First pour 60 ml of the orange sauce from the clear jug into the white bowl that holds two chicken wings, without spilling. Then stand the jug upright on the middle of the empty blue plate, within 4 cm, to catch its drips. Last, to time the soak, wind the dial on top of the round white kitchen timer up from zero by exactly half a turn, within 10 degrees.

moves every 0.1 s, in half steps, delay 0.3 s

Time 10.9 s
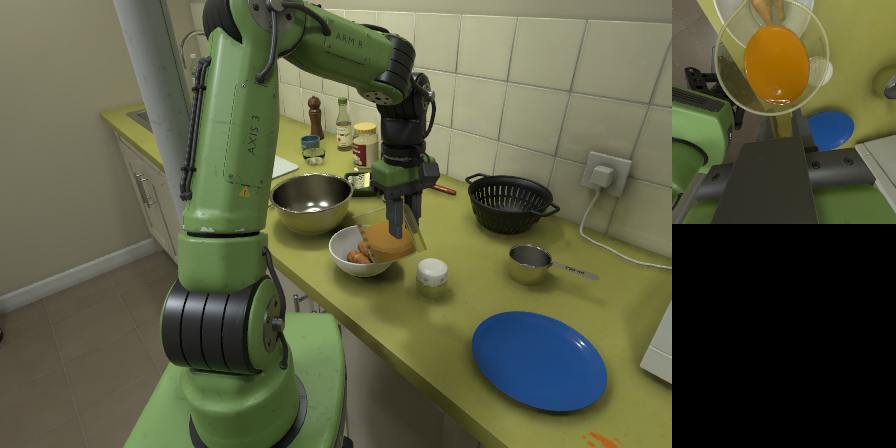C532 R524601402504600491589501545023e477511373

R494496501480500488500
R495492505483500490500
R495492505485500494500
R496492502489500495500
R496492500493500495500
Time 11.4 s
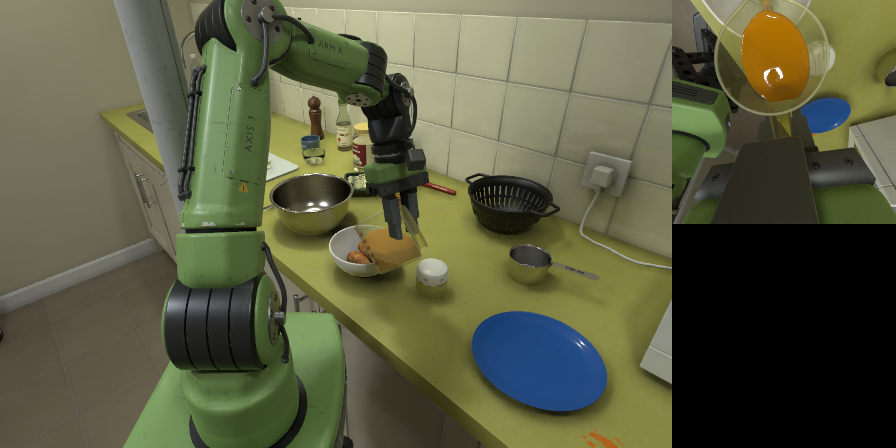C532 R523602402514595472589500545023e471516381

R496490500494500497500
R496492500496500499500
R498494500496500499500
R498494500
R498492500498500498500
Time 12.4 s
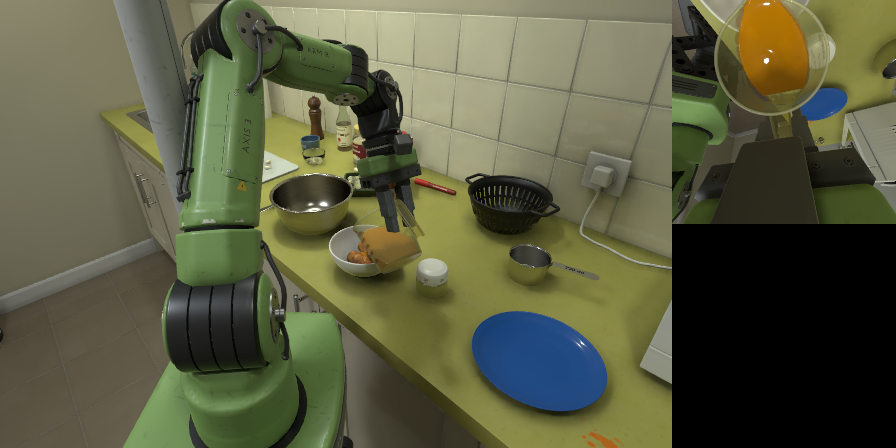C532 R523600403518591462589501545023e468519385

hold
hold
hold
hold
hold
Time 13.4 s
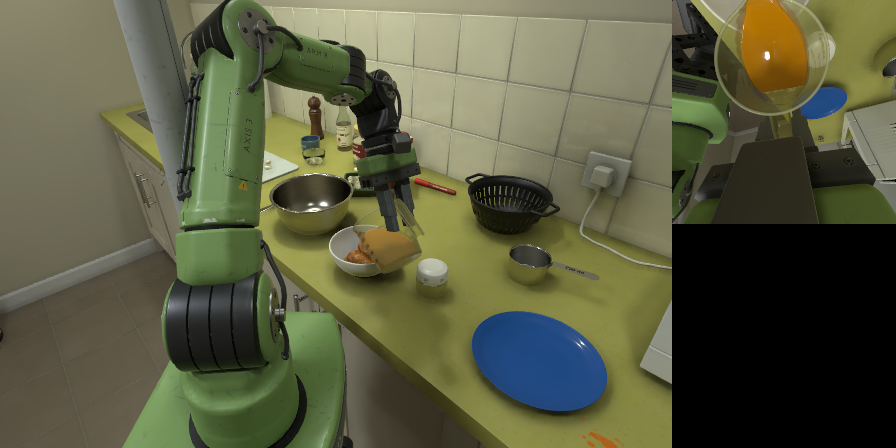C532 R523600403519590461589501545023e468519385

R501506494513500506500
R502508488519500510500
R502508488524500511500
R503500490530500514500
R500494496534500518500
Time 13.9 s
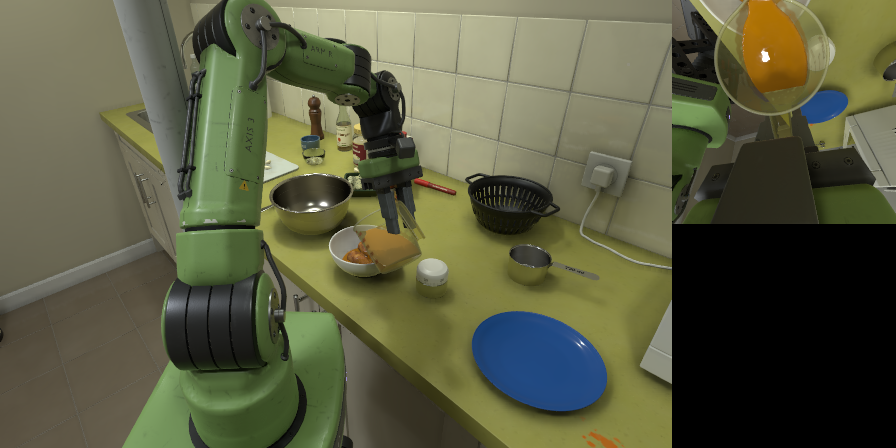C532 R523601403515594469589501545023e471517382

R498490500534500518500
R495494505534500518500
R491506511536500518500
R490518515536500518500
R488526518534500518500
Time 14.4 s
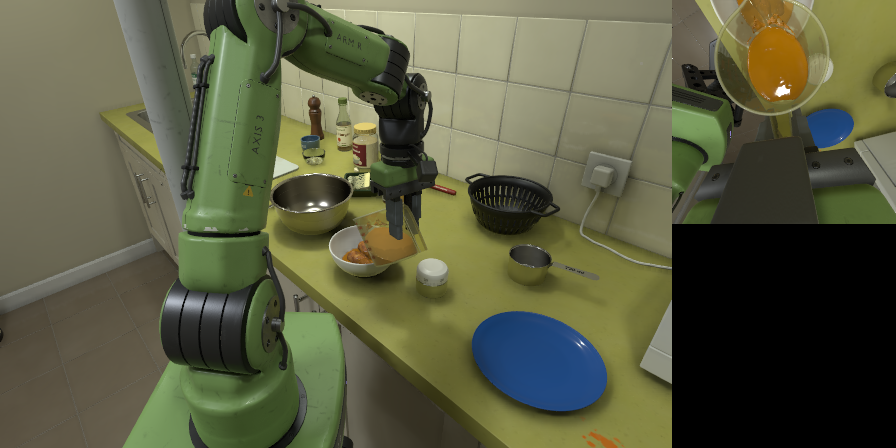C532 R523602402501600497589501545023e479510369

R488528518534500518500
R486526520534498518500
R486522520532498516500
R488516518526500513500
R490510513520500512500
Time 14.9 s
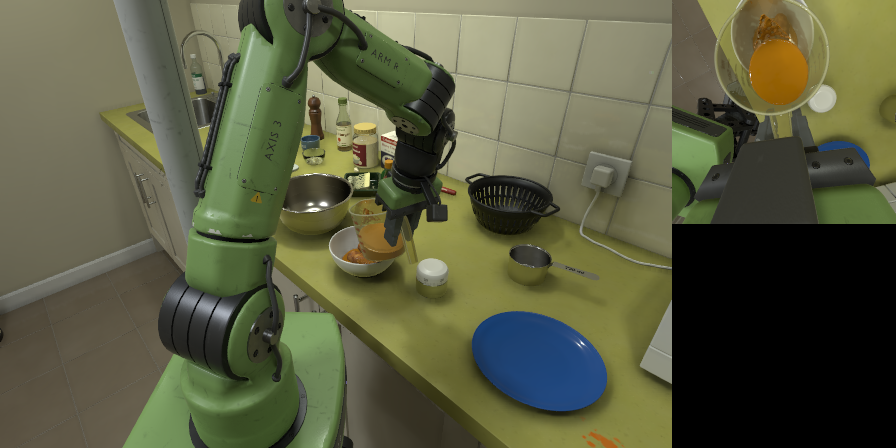C532 R521608407485595528589500546023e490511366

R491506509515500508500
R493504505511500505500
hold
hold
hold
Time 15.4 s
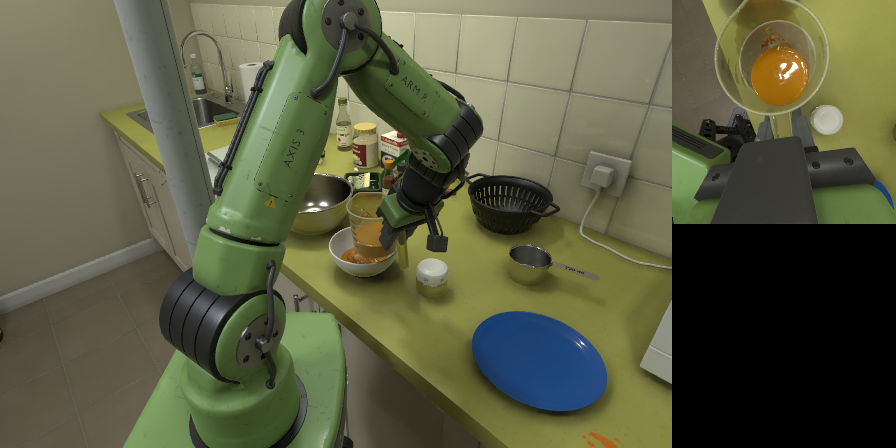C532 R519612411477587544589500546023e497515367

hold
R498496498502500502500
hold
R505494489502504500500
R516492480502510500500
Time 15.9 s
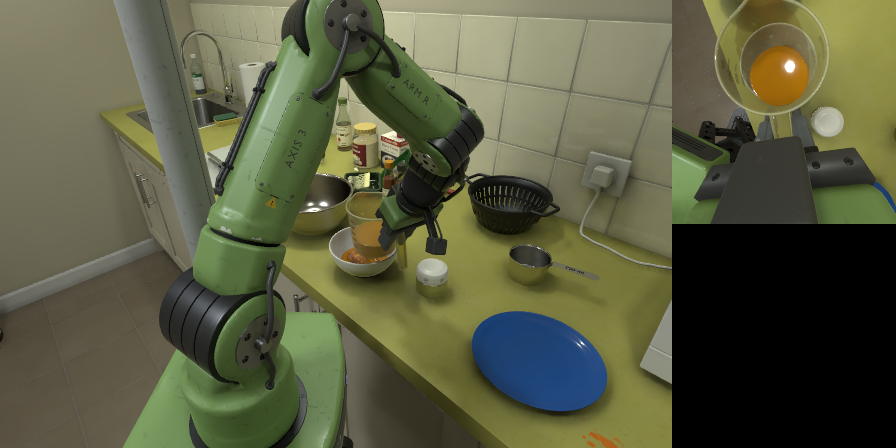C532 R519612411477587544589501546023e498515367

R532488464502518500500
R546484450500524500500
R557484437500530500500
R562484428500534502500
R563488422502538500500e516498470
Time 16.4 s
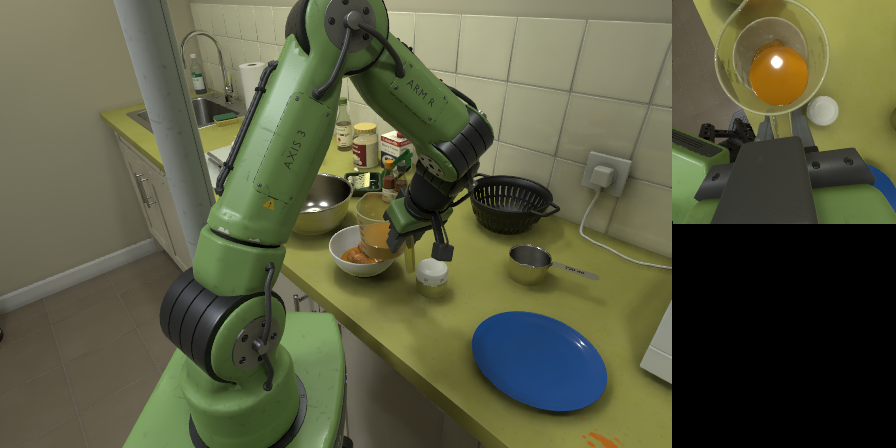C532 R525610405482587547594500535023e499514363

R562492418502538500500
R560496418500538500500
R560500418500538500500
R561506420500538500500
R561512422500538500500
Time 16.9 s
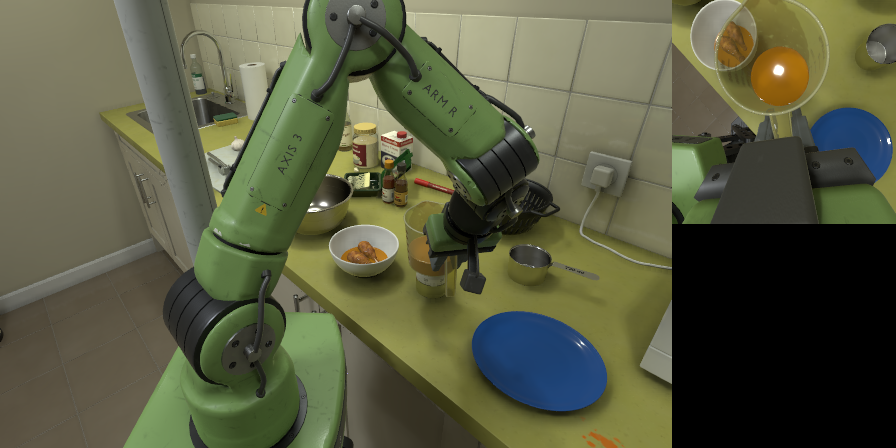C532 R542609385498586550600501503023e503513354

R564524428500538500500
R564538430502538500500
R557548437502534500500
R549550444500528498500
R535542459500522498500
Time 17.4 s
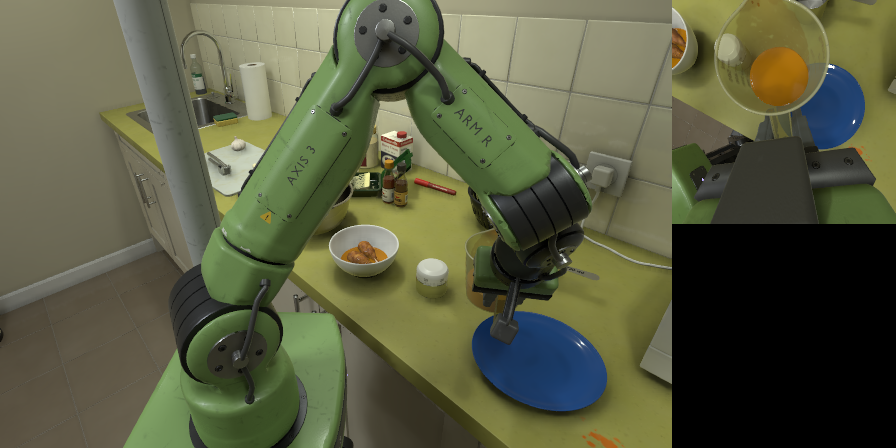C532 R558614366514587548595501469023e513518348

R525532473500516500500
R512516484500508500500
R503504492
R498496496502500498500
hold
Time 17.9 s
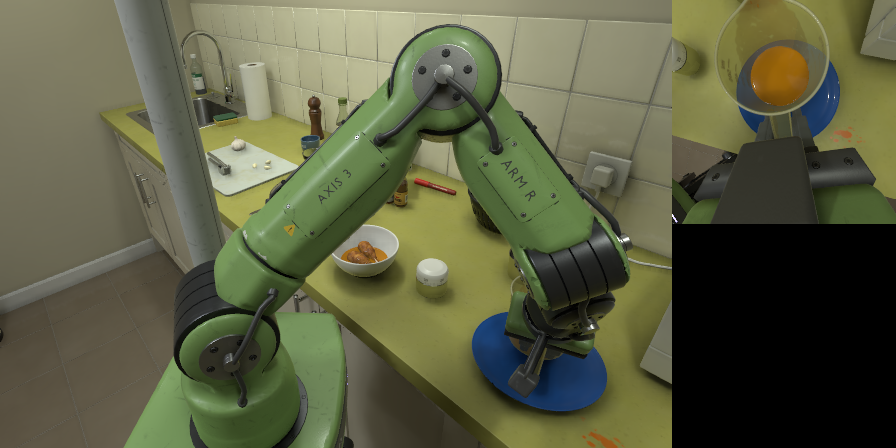C532 R568625356522587544588501452023e523526345

hold
R498504498
R498512496e513516506
R498518496e515518506
R498518496
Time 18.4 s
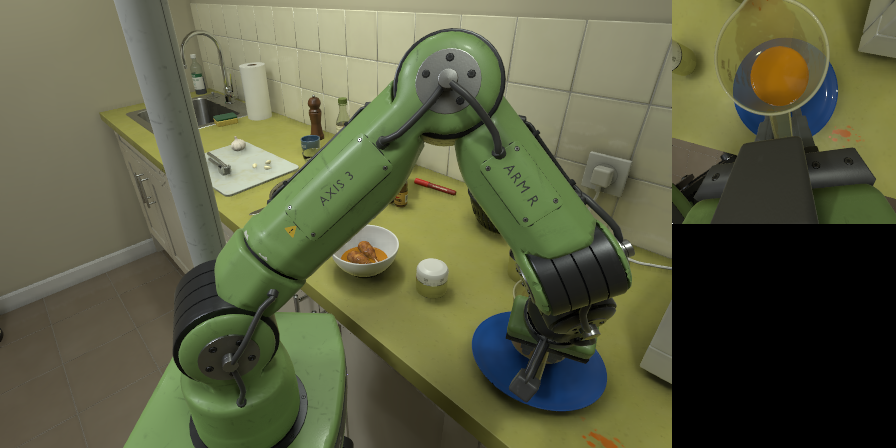C532 R568626356523587544588501452023e523526345

R498514496
R498510496500500500527
R498504498
R498500498
hold
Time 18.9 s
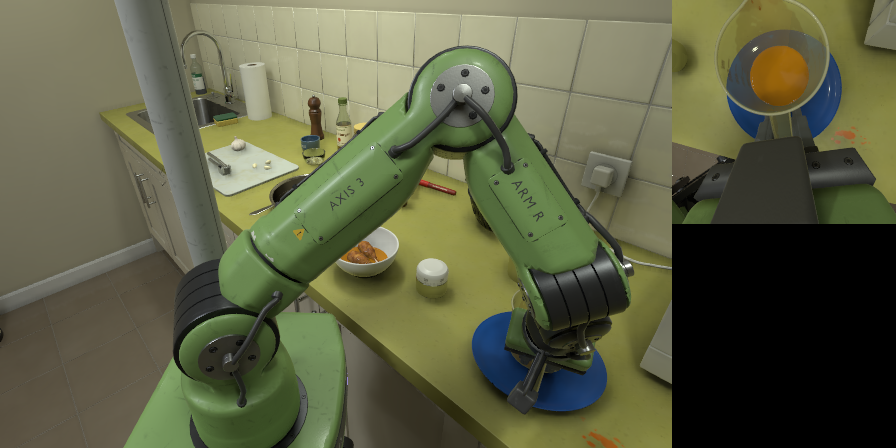C532 R568631355523587544588501452023e526530346

hold
hold
hold
hold
R493478489
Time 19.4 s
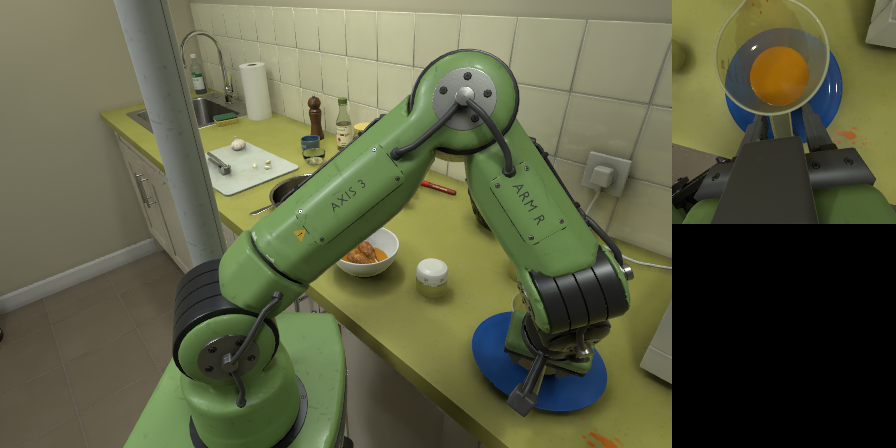C532 R568631355523587544588501452050e526530345

R485456478500500498540
R476426467495496493540
R469410474488488487540
R468426522474470473540
R473458574459454463533
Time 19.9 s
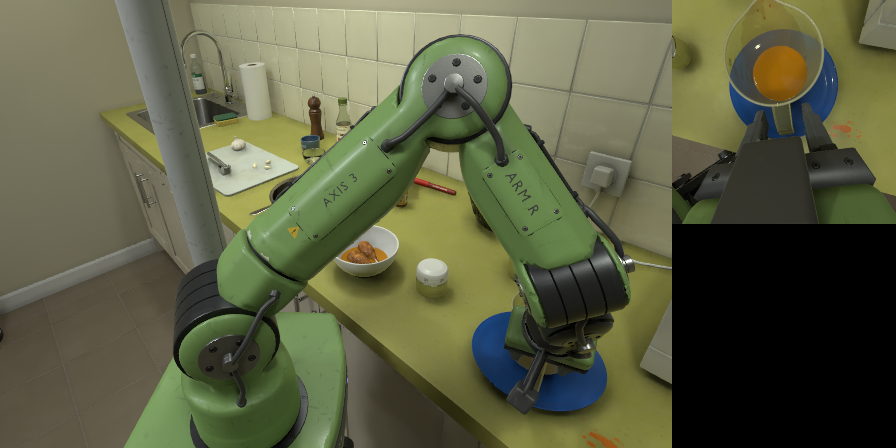C532 R565623351524587543588498453050e521524343

R469484609449440464500
R462492618448434472500e408482590
R454496619452428486500
R448500619456426501500
R448510619461424513500
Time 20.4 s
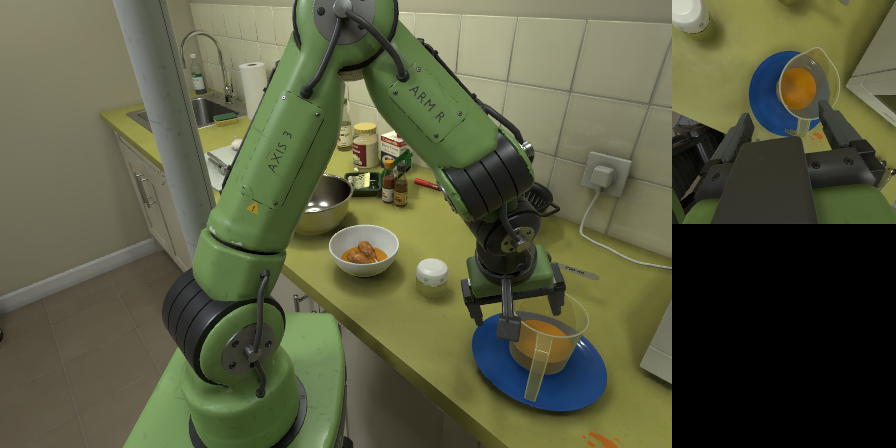C532 R557613369534591525594466499094e497511359

R450520619466422520500
R454532615471424524500
R456538604475430523500
R466534581482444518500
R476524553488462514500
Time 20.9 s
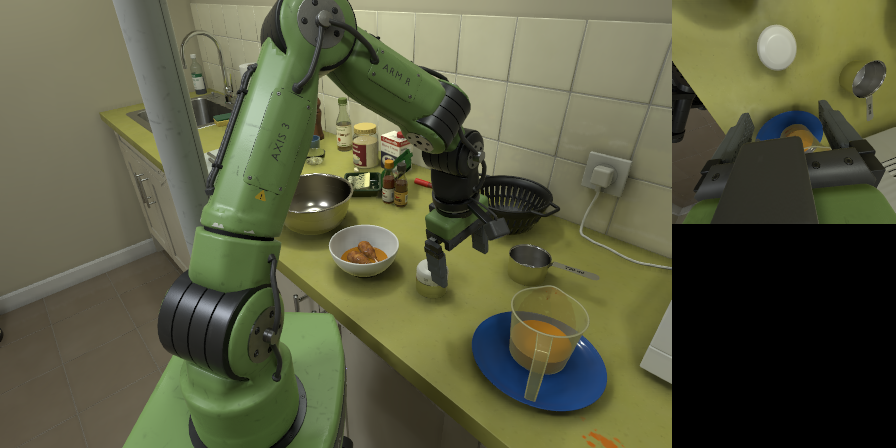C532 R545617400512599509572486568094e492519377

R487510524495480507500
R495502507
hold
hold
R496510499500502500488
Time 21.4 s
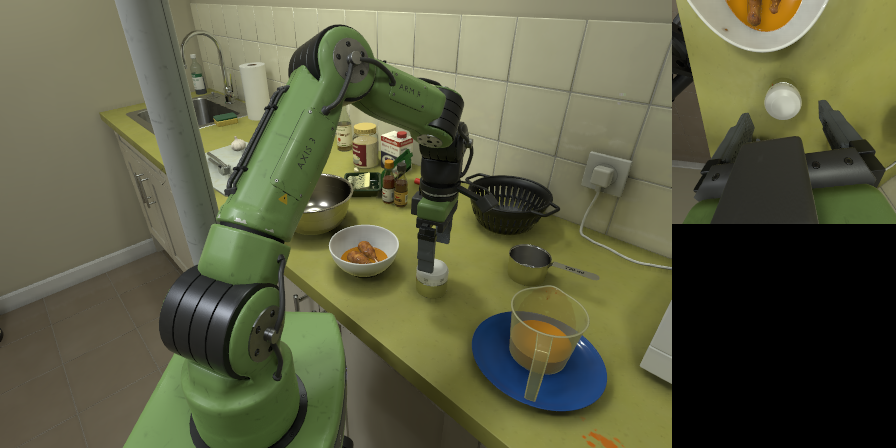C532 R540623413500600500548500588094e496528385

R496524500
R494536501500500500500
R494538501
R494532501
R494524501
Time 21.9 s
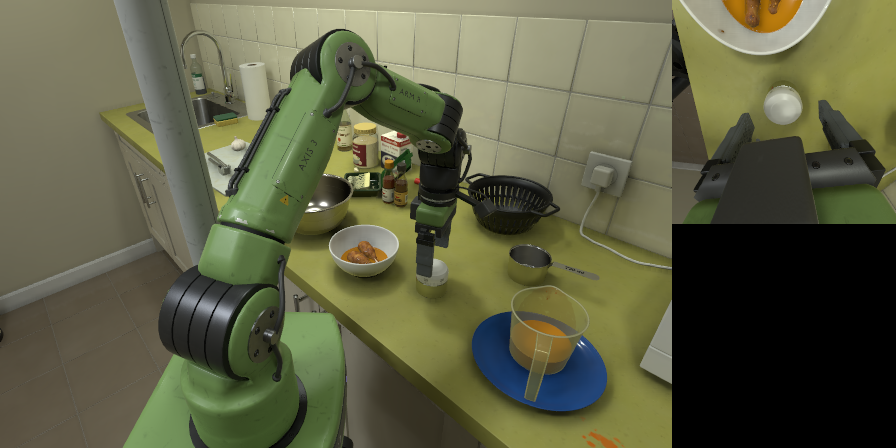C532 R540628414500600500549501587083e497530387

R496512500
hold
hold
R498496496500500500460
R498498496500500500460
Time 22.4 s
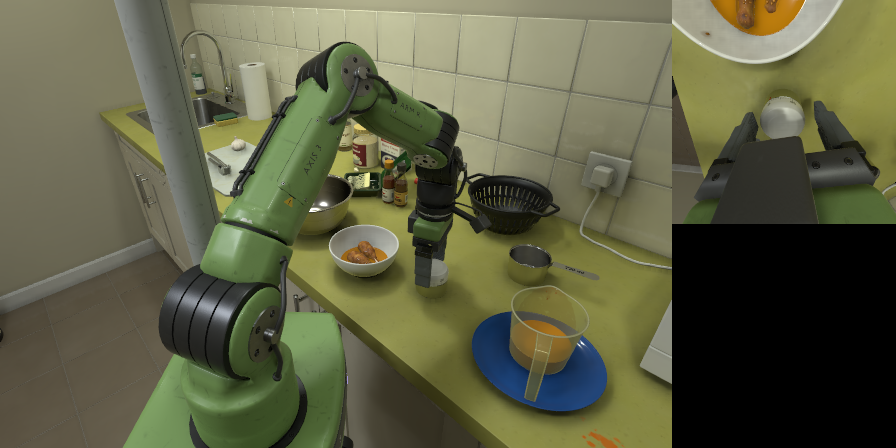C532 R539633414500600500548500588082e498533389

R498498498500500500460
hold
R498496498500500500460
R498496498502500500460
R498496498502500500490
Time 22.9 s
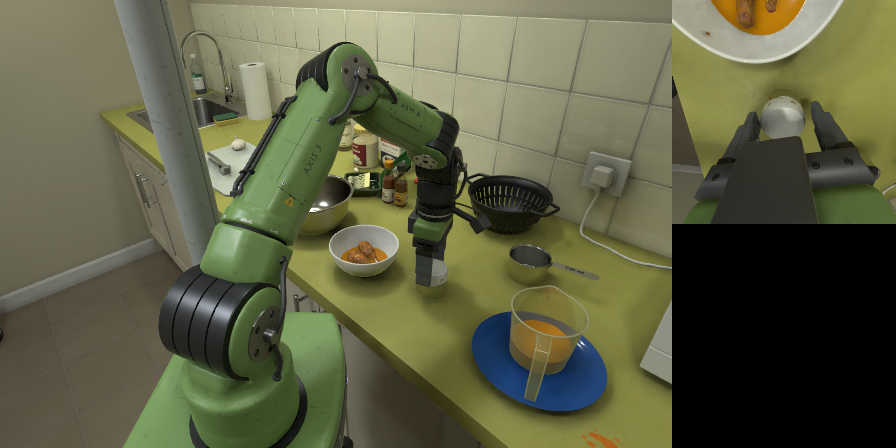C532 R539633414499600500548501588061e498533389

R498498498500500498490
R498498498500500498490
R498498498500500500500
hold
hold
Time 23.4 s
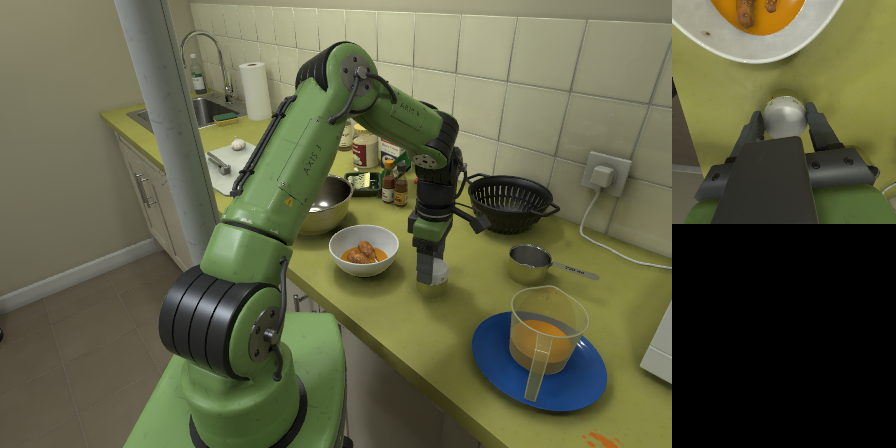C532 R539633414500600500548500588060e497533389

hold
R498500498500502500500
R498506498500506500500
R498512498502520500500
R498516498502542500500
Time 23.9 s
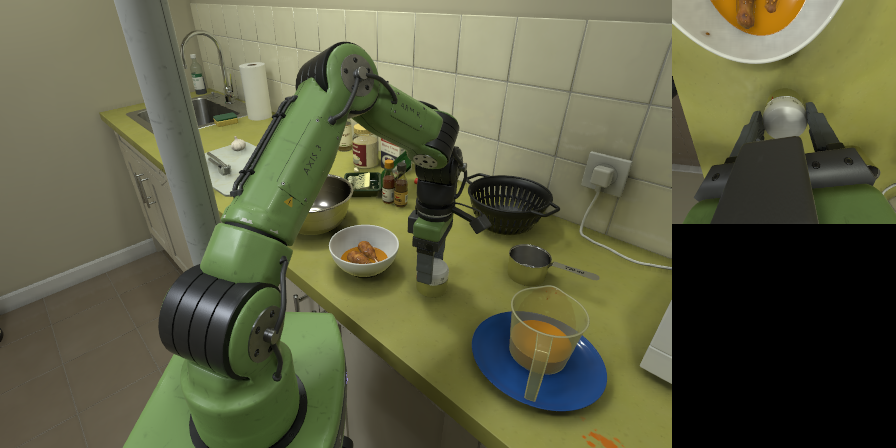C532 R539633414499600500549500587060e498533389

R498520498500568500500
R498522496500590500500
R496522497500606500500
R495522495500612500500
R493522493500612500500
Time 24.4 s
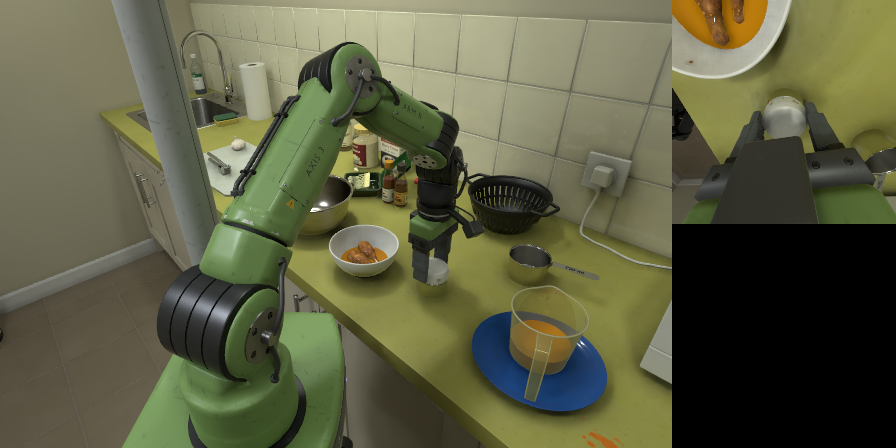C532 R539633415500600500582500557060e500533387

R491522493500612500500
R489522493500612502500
R487522496500612502500
R486522498500612502500
R486522498500612502500
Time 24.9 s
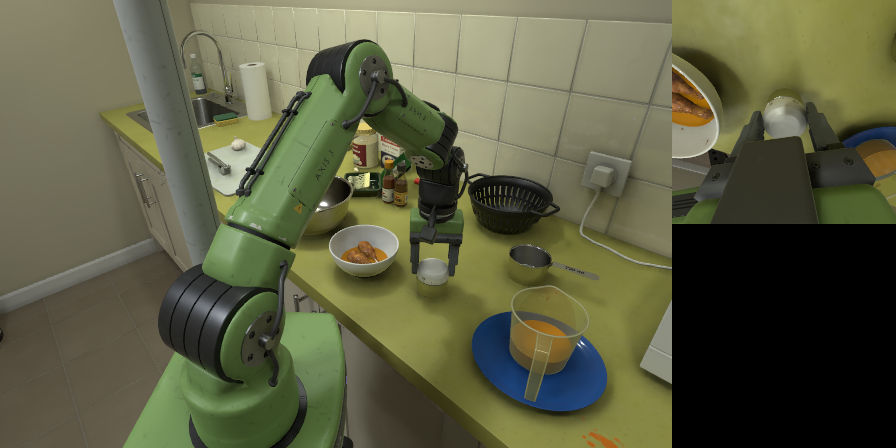C532 R540633414501600500593500463060e503531384

R486522500500612502500
R486522502500612502500
R486522504500608502500
R487520506502600502500
R489520505502584502500
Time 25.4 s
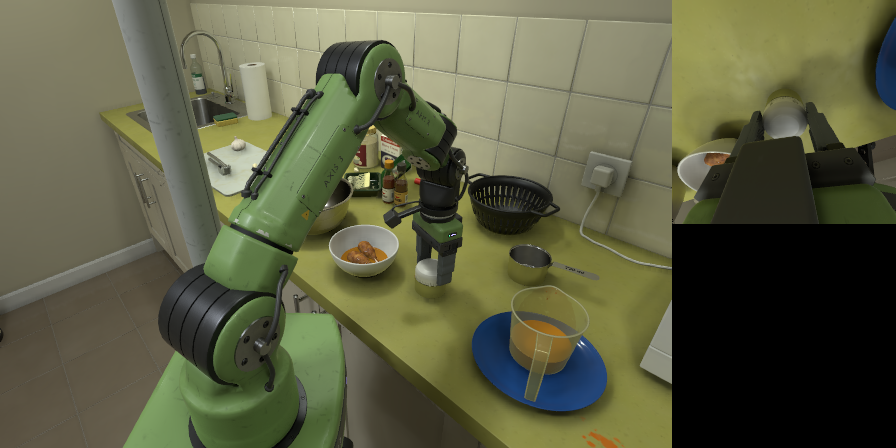C532 R540634413501600500528499404060e505531381

R491520507502564502500
R492522503502544502500
R495522505502526502500
R494522503502514500500
hold
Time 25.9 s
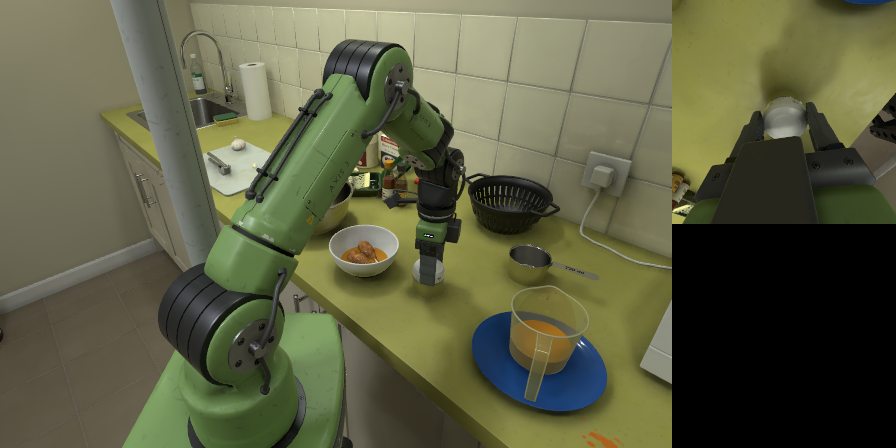C532 R539634414500600500453500412060e508530378

hold
R496520502500502500500
R496520502500510500500
R496522502500520500500
R496522502500526500500
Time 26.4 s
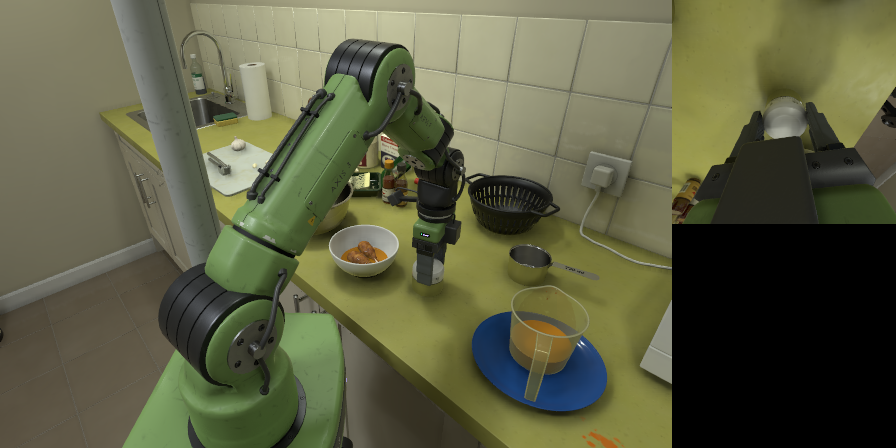C532 R539634414500600500447500415060e508530378

R496522502500528500500
R496522502500522500500
R499520504500512500500
hold
R498520502500502500500
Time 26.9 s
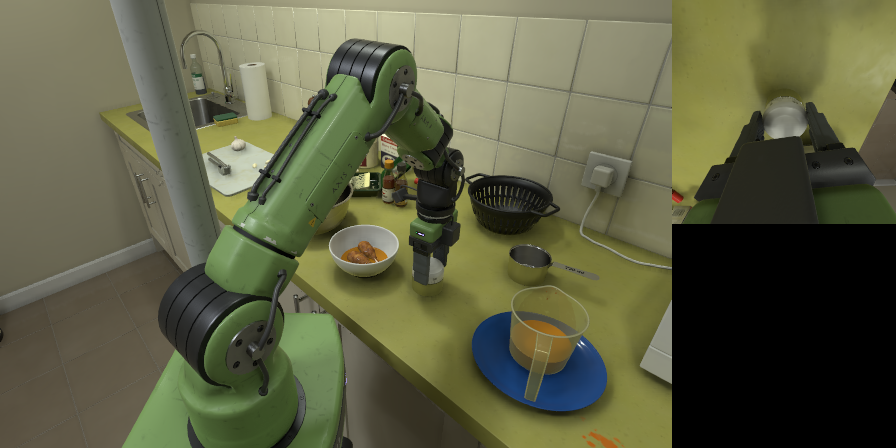C532 R539634414500600500432500427060e509530378

hold
hold
R500500500
hold
hold
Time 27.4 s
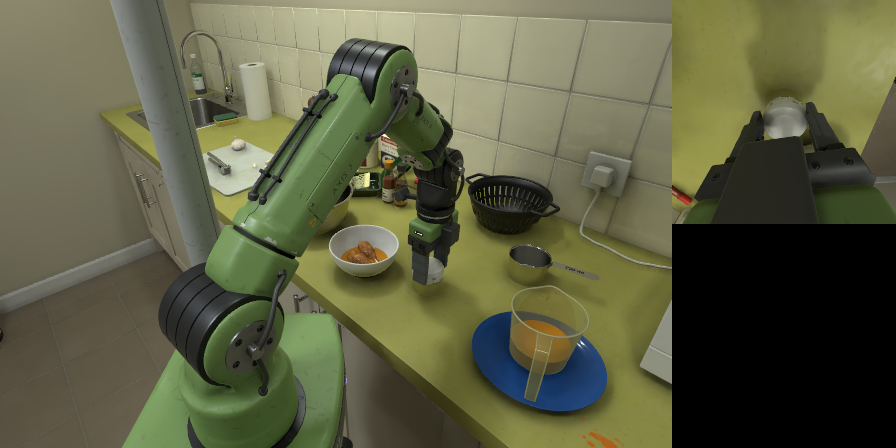C532 R539634414500600500430500429060e509530377

hold
hold
R498496498
hold
hold
